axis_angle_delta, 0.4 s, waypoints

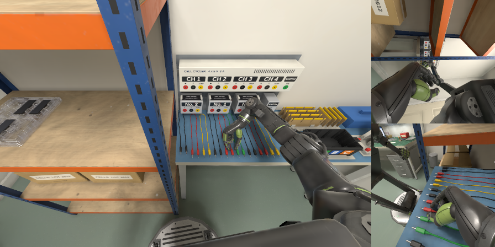R 421 -289 21, -65 5 -76, 17 98 -8, 4, tips 16 33 124, 16 60 125, 6 44 74, -10 40 66, -21 39 59. L 69 212 47, -6 -75 66, -96 22 15, 10, tips 15 -34 125, 21 -59 126, 4 -59 126, -13 -60 122, -28 -62 109. Base. Head -9 49. Camera 97 -12 608, 65 -10 -75, -15 -99 0

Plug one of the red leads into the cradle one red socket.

right position: 0.1 0.1 -0.9; rotation: -0.28 -0.47 -0.84 0.1; thumb: 0.0 0.0 0.0; index: 0.0 0.0 0.0; middle: 0.0 0.0 0.0; ring: 0.0 0.0 0.0; little: 0.0 0.0 0.0
left position: 0.0 0.0 0.0; rotation: -0.58 0.81 0.06 0.1; gripper: 1.0; thumb: 0.0 0.0 0.0; middle: 0.0 0.0 0.0; ring: 0.0 0.0 0.0; little: 0.0 0.0 0.0
base: 0.0 0.0 0.0
